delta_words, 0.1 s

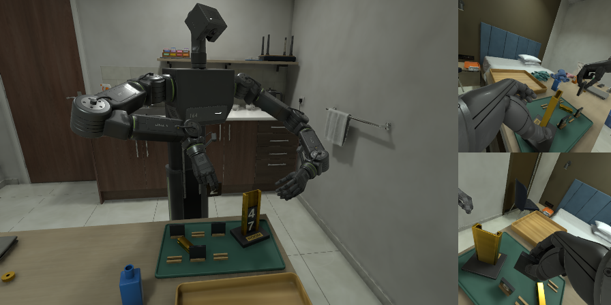R -42 385 733, 28 96 9, 30 0 -95, 4, tips 13 30 104, 20 47 106, 5 46 106, -8 35 48, -18 35 43. L 187 410 780, -85 52 5, 12 9 99, 60, tips 13 -3 104, 18 -75 106, 3 -75 105, -10 -76 102, -24 -78 91. Base. Camera 598, 1 34 94, 100 -2 0

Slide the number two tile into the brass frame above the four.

R right 68 up 34 away 2 ccw 7 close 3t502514495i499493498m500493497r500500500l500500500 L right 0 tipaway 0 close 1t500500500i500500500m500500500r500500500l500500500 B500500500
